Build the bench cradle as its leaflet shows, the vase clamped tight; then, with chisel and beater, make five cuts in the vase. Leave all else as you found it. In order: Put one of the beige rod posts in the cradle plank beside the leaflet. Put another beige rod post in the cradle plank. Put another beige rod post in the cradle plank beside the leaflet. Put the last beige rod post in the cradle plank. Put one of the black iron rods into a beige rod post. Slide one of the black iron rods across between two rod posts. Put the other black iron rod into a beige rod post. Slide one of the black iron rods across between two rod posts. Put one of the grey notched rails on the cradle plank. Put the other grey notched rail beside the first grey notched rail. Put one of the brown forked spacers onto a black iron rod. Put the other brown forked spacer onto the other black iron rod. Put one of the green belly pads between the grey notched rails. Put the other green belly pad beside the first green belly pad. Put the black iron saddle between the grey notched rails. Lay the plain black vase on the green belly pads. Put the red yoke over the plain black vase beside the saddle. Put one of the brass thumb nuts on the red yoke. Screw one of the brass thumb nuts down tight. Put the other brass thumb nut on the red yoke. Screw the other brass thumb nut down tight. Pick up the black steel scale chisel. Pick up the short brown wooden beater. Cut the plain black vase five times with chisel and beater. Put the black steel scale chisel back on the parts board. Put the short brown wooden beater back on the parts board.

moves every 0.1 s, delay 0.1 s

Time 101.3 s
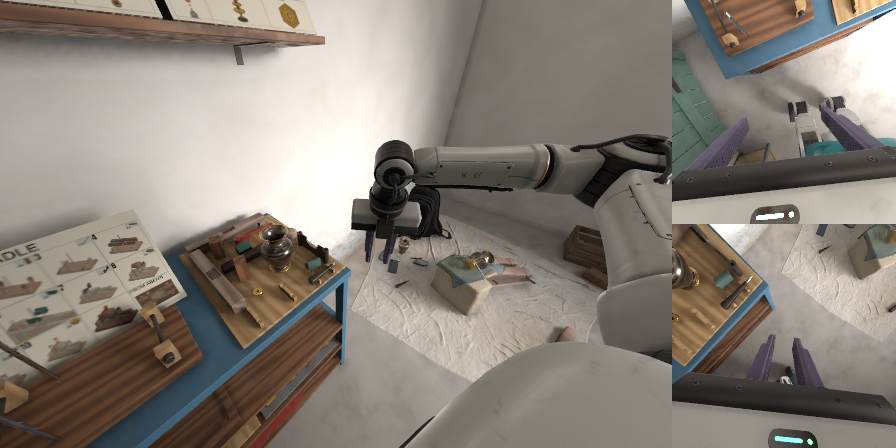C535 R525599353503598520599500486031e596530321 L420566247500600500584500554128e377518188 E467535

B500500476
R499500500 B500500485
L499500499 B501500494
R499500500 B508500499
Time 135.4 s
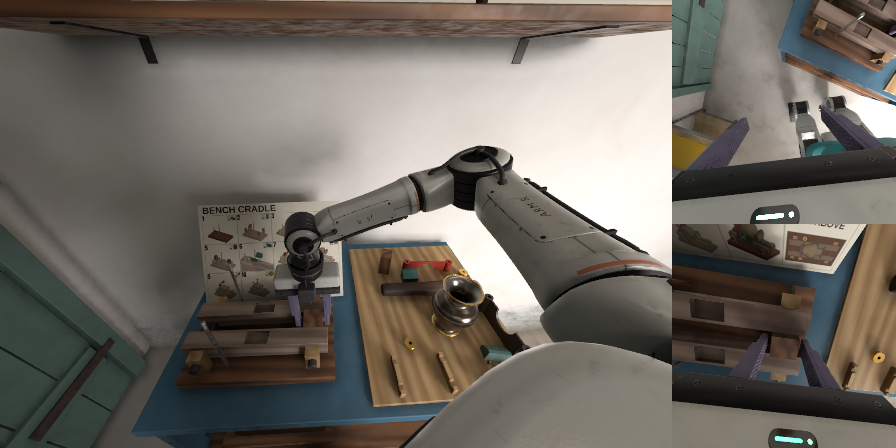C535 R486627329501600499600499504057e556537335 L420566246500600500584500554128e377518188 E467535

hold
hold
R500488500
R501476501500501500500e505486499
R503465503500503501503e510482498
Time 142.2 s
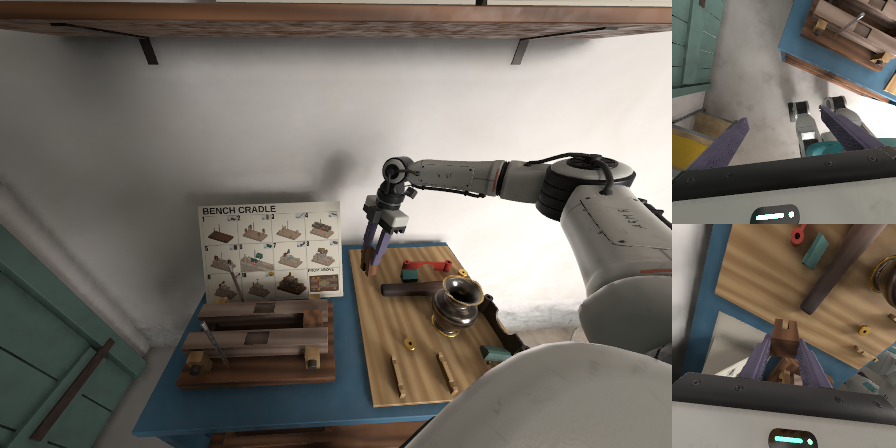C535 R524616371482598491547500412043e590537326 L420566246500600500584500554128e377519188 E467535

R476492477500469500500e483497508
R477493478499469500500e481496508
R476493478499470500500
R476493479500470500500
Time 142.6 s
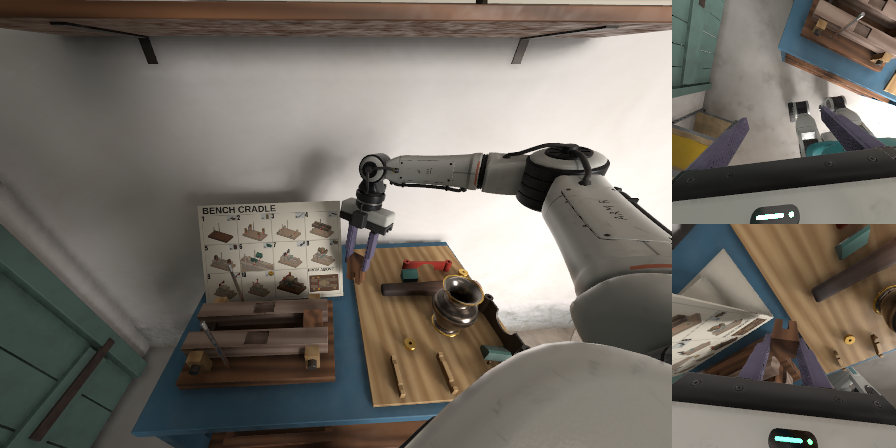C535 R513612361489598483582500443043e583535329 L420566246500600500584500554128e377518188 E467535

R477493481500470500500
R477493482500470500500
R477493483499469501500
R477492484499469501500
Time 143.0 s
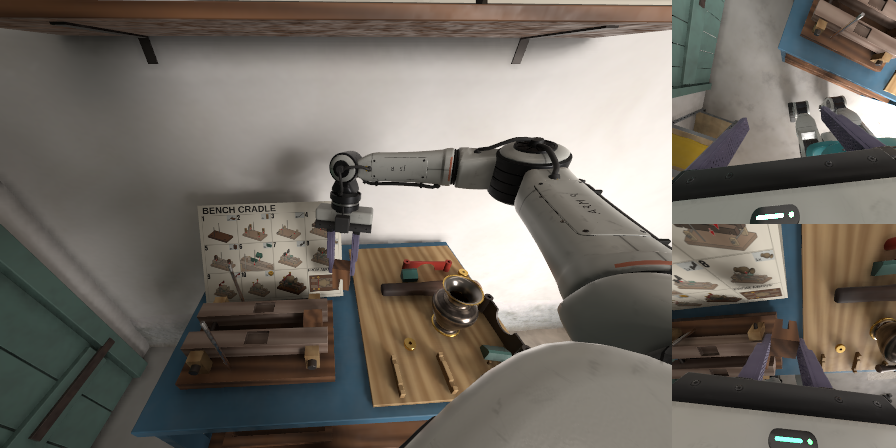C535 R503609352498598480599500487043e572533333 L420566246500600500584500554128e377518188 E467535

R477493485500470500500
R476493485501470500500
R476493486500470500500
R476492487500470500500
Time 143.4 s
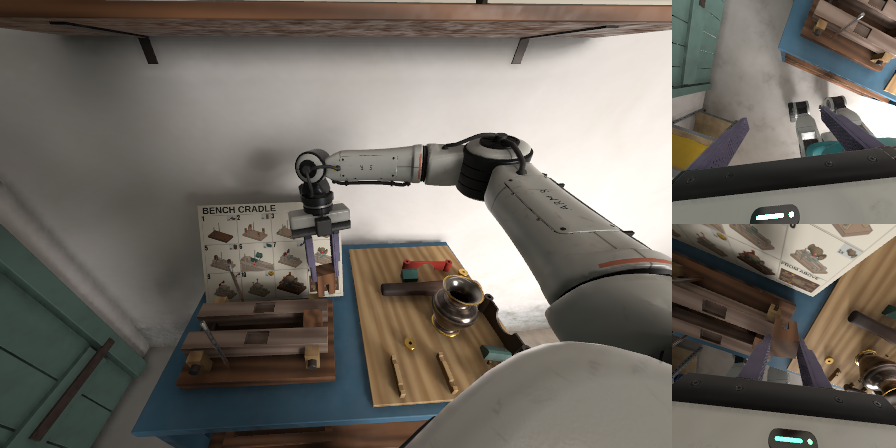C535 R492606345507598481594500534043e560532335 L420566246500600500584500554128e377518188 E467535

R476493487500470500500e470493499
R476493488500469500500
R476493488500469501500
R476493488500470501500
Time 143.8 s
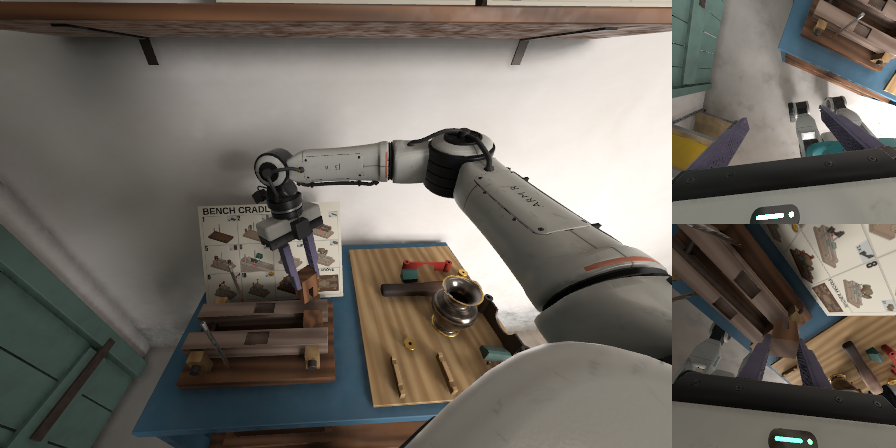C535 R481604340515598486567500574043e546530335 L420566246500600500584500554128e377518188 E467535

R476492490500470500500
R476492490500470500500
R475493490500469500500
R475493491501469500500
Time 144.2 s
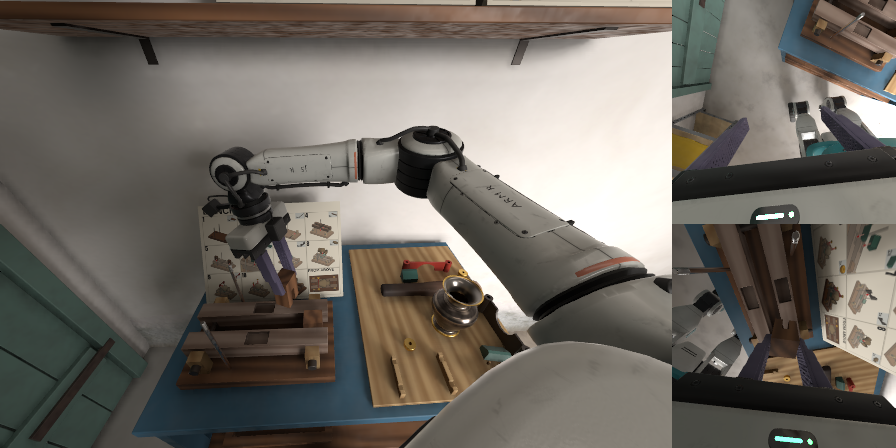C535 R470600335520598494527500596043e533529332 L420566246500600500584500554128e377519188 E467535

R474493491500470500500
R474493492500470501500
R474493493500469501500
R474493495500469500500
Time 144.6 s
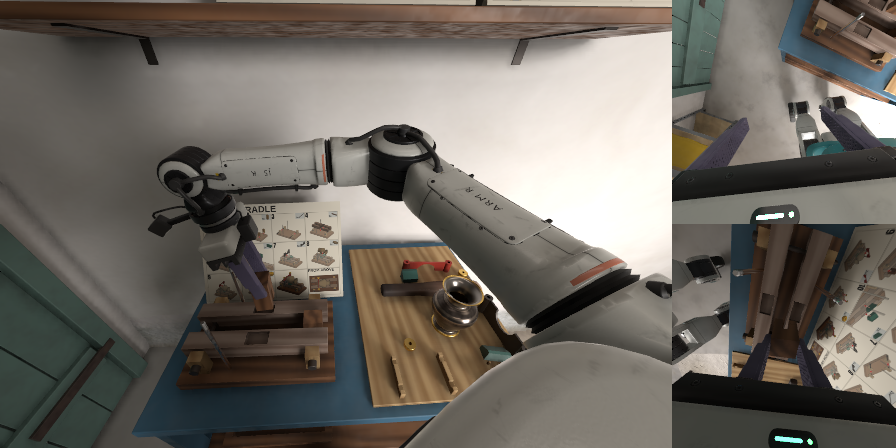C535 R459597331520598504479500598043e522528328 L420566246500600500584500554128e377519188 E467535

R474493495500469500500
R474492496501469500500
R473492496501470500500
R473493497500470500500
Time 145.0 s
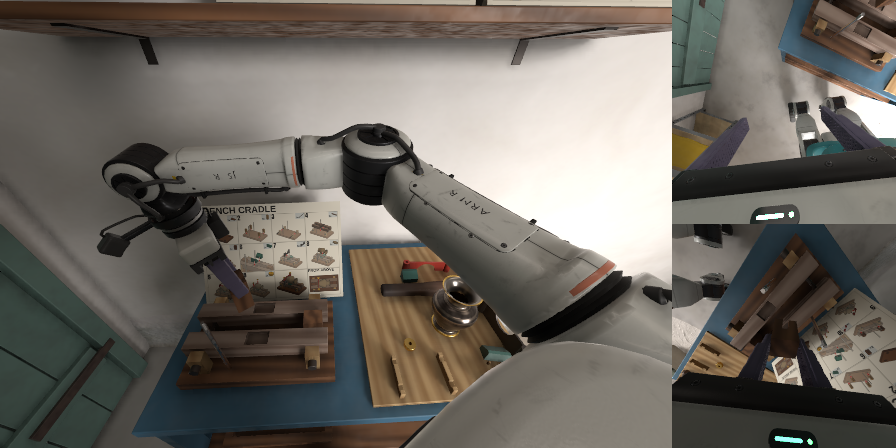C535 R447594329516598513436500577043e512526323 L420566246500600500584500554128e377519188 E467535

R473493497500469501500
R472493498500469501500
R472494498500469500500
R472500498500469500500
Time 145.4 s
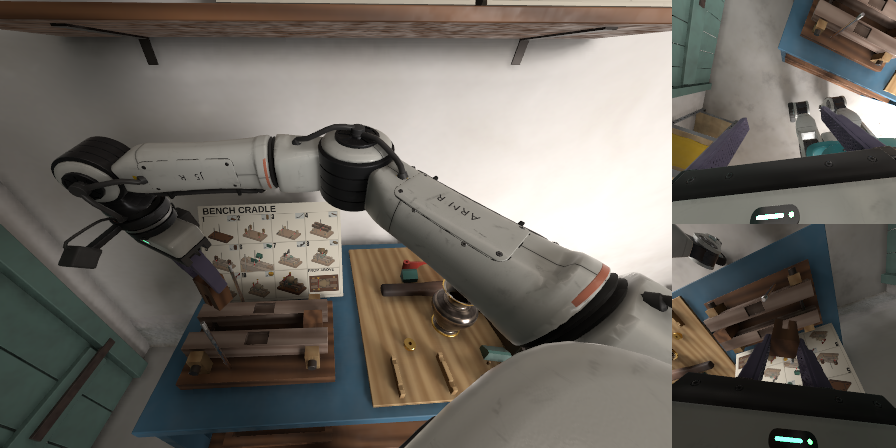C535 R435591328508598519408500540043e505525317 L420566246500600500584500554128e377519188 E467535

R474508498500471500500
R479525498500477500500
R485538499501484501500
R492537499500491501500
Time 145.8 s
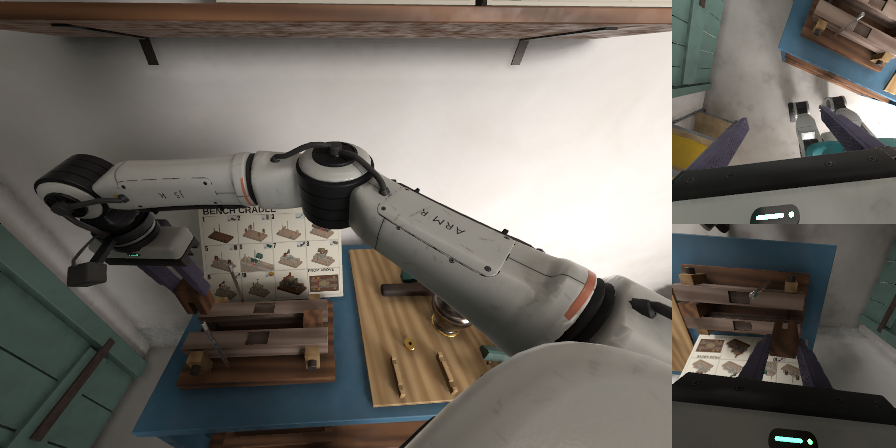C535 R425598328501598520400500501043e499529313 L420566246500600500584500554128e377519188 E467535

R498526499
R500513499
hold
R501500501
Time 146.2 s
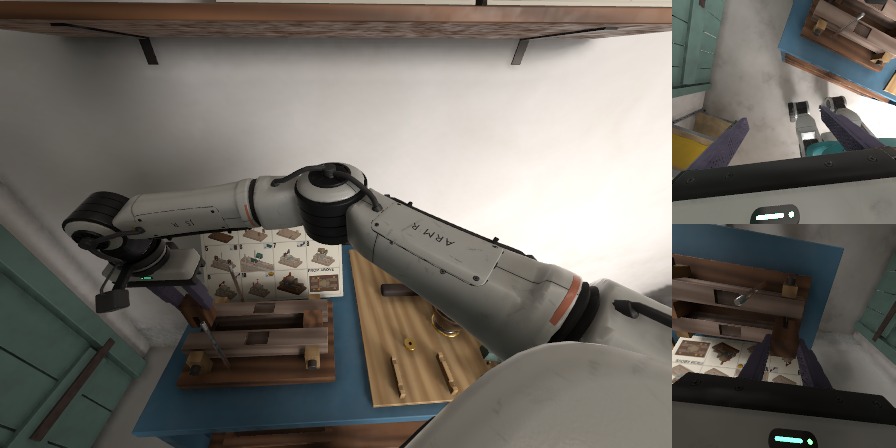C535 R423608327499598520400500496043e499535313 L420566246500600500584500554128e377519188 E467535

hold
hold
hold
R500505499
R500510499
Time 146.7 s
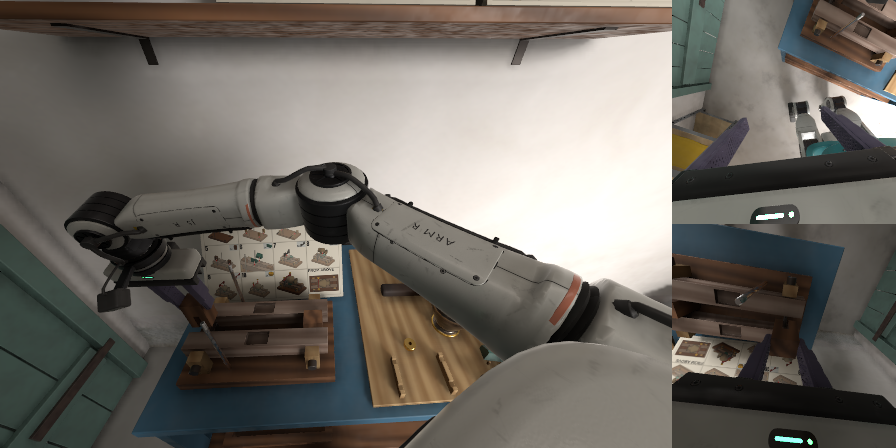C535 R423608327499598520400500496043e499535314 L420566246500600500584500554128e377519188 E467535

R500512500
R500510500
R500509500
R500509500
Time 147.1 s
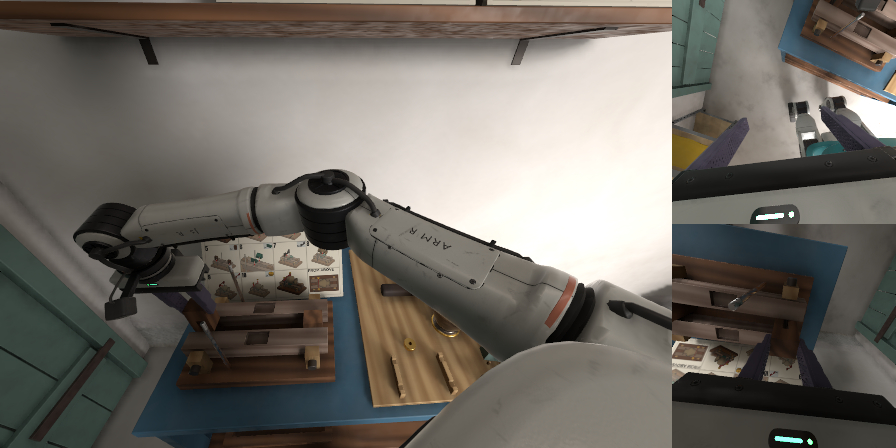C535 R424613327499598520400500496043e499538313 L420566246500600500584500554128e377519188 E467535

R500509500
R500509500
R500509500
R500509500
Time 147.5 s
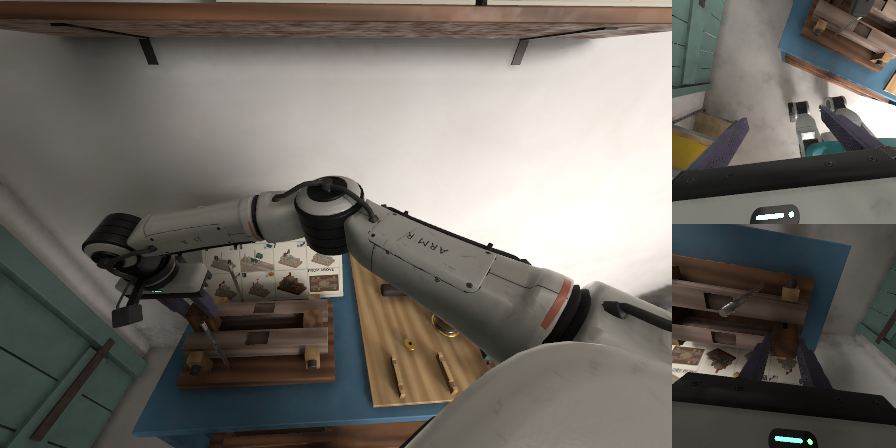C535 R424617327499598520400500496043e498540313 L420566246500600500584500554128e377519188 E467535

R500510500
R500511500
R500514500
R500517500
